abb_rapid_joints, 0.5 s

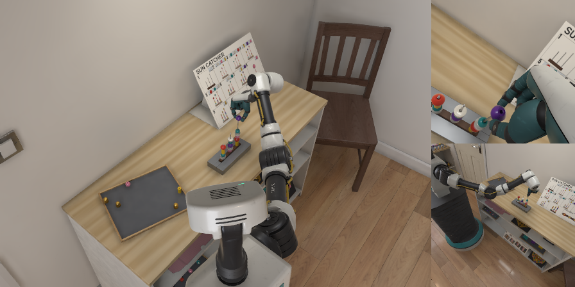R joints 64 52 52 57 -93 -31, 527 -608 1001, -2 14 -99, 99 15 0, 10, tips 15 28 124, 15 61 126, 7 45 63, -10 43 56, -22 42 51. Torso joints 287. Base. Camera -227 303 2063, 48 -50 -72, -72 -70 0
MoveAbsJ [63.9,52.1,52.3,56.5,-93.3,-30.9], vmax, fine, tool0;
g_MoveTo 10.4;
Set_thumb [15.3,27.9,124.4];
Set_index [15.4,61.4,125.5];
Set_middle [6.9,45.1,62.9];
Set_ring [-10.1,43.3,56.2];
Set_little [-21.8,41.8,50.6];
Set_torso [287.4];
Set_base [0.0,0.0,0.0];

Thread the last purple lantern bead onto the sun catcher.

MoveAbsJ [61.7,52.3,53.3,57.8,-92.0,-30.6], vmax, fine, tool0;
g_MoveTo 0.0;
Set_thumb [16.1,38.2,121.6];
Set_index [16.8,51.4,122.7];
Set_middle [6.9,45.2,62.9];
Set_ring [-10.3,43.5,56.2];
Set_little [-21.4,41.8,50.5];
Set_base [0.1,0.1,0.0];
